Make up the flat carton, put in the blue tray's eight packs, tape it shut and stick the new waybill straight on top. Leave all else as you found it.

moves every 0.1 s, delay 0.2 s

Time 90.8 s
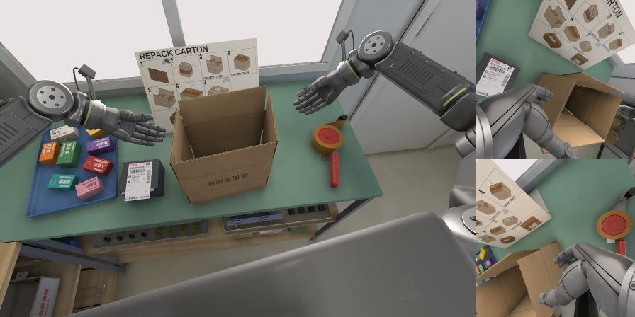C559 R537614366412530463514590541053t513508605i517574606m503574606r490573602l477576591e599571300 L447606338598517486510410458081t513519599i518406602m503406603r490405600l476407582e379573262 E485559

R492497501534466475500i500499500 L508478491540532517500t500492504i500510500m500512500r500512500l501509504
R494494500534465477500t501512498i500494499m500495499 L509479492541531517500t500491504i500511500m500512500r500512500l500510503e496489499
R495491498534464481500t500502499i500497499m500499499 L509482492542530516500t500488502i500512500m500512500r500511500l500505501
R496488495533461486500t500499500i500500499 L510484494542530516500t500489501i500504500m500507500r500506500l499504500
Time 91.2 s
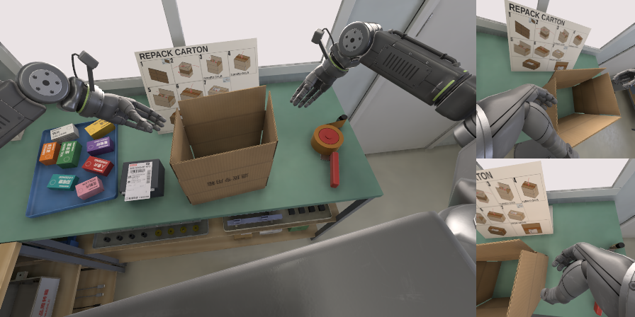C559 R535616366443568454514564576042t513512605i517567606m503567606r490567602l477568592e597568303 L449600335582546466503437422079t513513602i517423605m503420605r490420602l477422591e379569263 E485559

R495485492531459491500i500503500m500501500 L510489495541531516500t500490500i500504500m500505500r500505500l499500499
R493484489528456496500 L510493497539533516500t500489500m500504500r500504500l499499499
R490486486524453500500 L509500499537536515500t500487500m500503500l500498498
R486489485520451502500t500499500 L508505501533539514500i500505499m500503499l500500498
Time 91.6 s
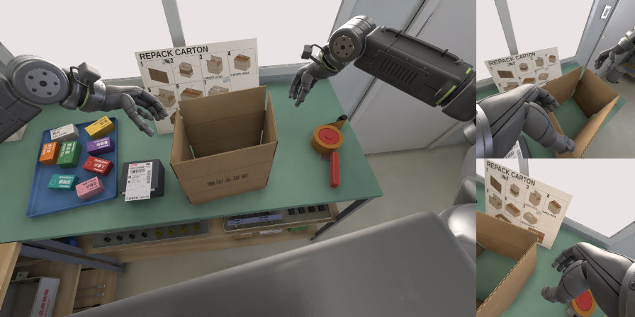C559 R535614366475591466487532594038t513515604i517565605m503565605r490566602l477568592e599566301 L451596333560574470481477405056t513500604i517432606m503431605r490431602l477431593e377567262 E485559

R482492484517449504500 L508510503530542513500t500499500i500501500m500501500l500495498
R479493483516449505500 L506514504527544512500t500498500l499501499
R477495483515449506500 L505517505525546511500e516509519
R477496482515449507500 L504519505523548509500m500499500e518509521
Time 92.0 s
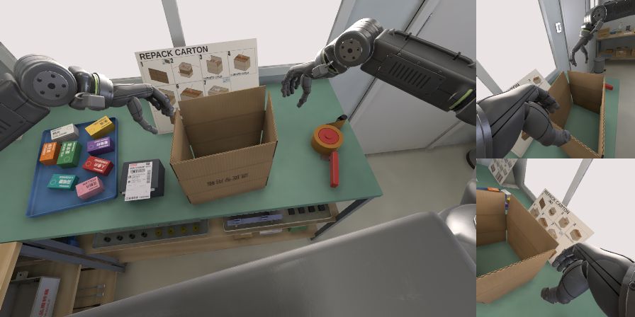C559 R531610362490598482434508575040t513513605i517566605m503565605r490566602l477568592e602565299 L453598334534593483440508421041t513489604i517436605m503435605r490434602l477429592e380570265 E485559

R476496482515449509500 L504519505521549508500l500501500
R476497482516449510500 L504520506520550506500
R479497485513458509500 L503516505517543504500
R486498490508473506500 L502511503511528502500
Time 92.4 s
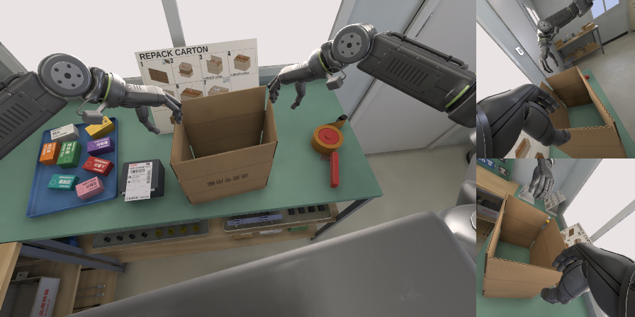C559 R524609358492599492407495535040t513513605i517566605m503565605r490566602l477568592e600567300 L454604336520598492410515458040t513487604i517435606m503434605r490434602l477432592e384572270 E485559

R493499494504487503500
hold
R499499497
hold
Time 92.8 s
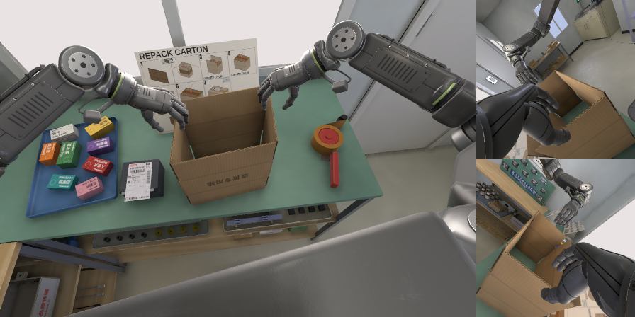C560 R519608354485599500401485499040t513513605i517566605m503565605r490566602l477568592e597570301 L455608338515599500401515496040t513487604i517435606m503434605r490434602l477432592e390574274 E485559

R500501499 L499501499
R499509499499499500500 L499509499
R498519499 L498519499500499500500
R498526498500498500500 L497526499
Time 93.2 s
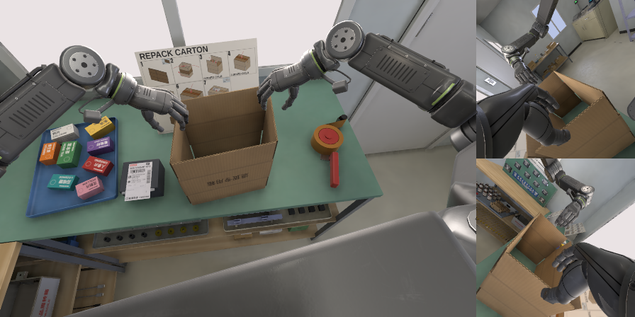C559 R519608355485599500401485497040t513513605i517566605m503565605r490566602l477568592e597571302 L455608338515599501401515497040t513487604i517435606m503434605r490434602l477432592e390574275 E485559

R498529497 L497530499500498500500
R498530497501498500500 L497530499
R498529497 L498530499500498500500
R498521498 L498521499
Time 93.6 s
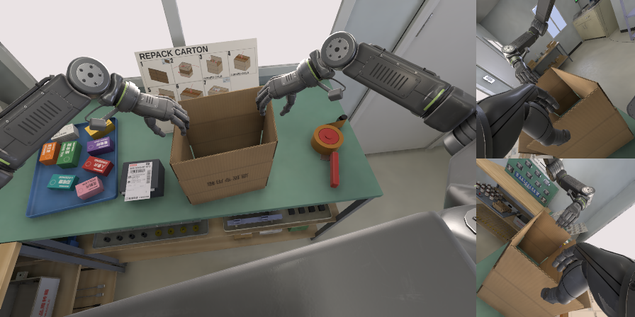C559 R519615354485599499401485496040t513513605i517566605m503565605r490566602l477568592e596573302 L454615338515599501401515496040t513487604i517435606m503434605r490434602l477432592e391577274 E485559

R499512498500499500500
hold
hold
hold
